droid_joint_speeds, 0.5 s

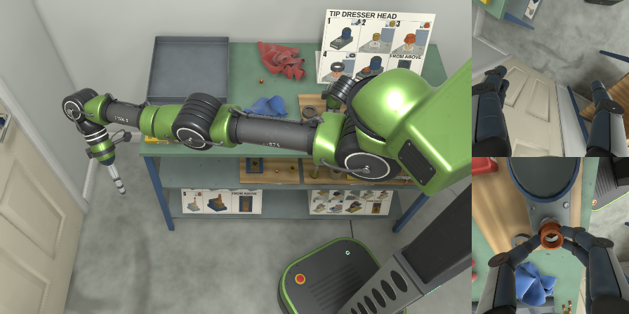R joints -23 1 94 -31 -70 -125, 499 -103 102, -2 0 -100, -88 47 2, 27, tips 0 -21 144, 12 22 146, -12 22 146. L joints 42 67 15 -27 -111 -45, 530 683 288, 0 0 -100, -100 0 0, 126, tips 0 75 145, 12 -74 147, -12 -74 147. Torso joints 820. Base. Camera -182 657 1369, 46 -25 -85, -47 -88 0

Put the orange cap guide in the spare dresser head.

[0.01, 0.01, -0.04, 0.00, 0.03, 0.01, 0.91, 0.000, 0.000, 0.000, 0.000, 0.000, 0.000, 0.000, 0.000, 0.000, 0.00, 0.00, 0.00, 0.00, 0.00, 0.00, 0.00, 0.000, 0.000, 0.000, 0.000, 0.000, 0.000, 0.000, 0.000, 0.000, 0.000, 0.000, 0.000, 0.000]
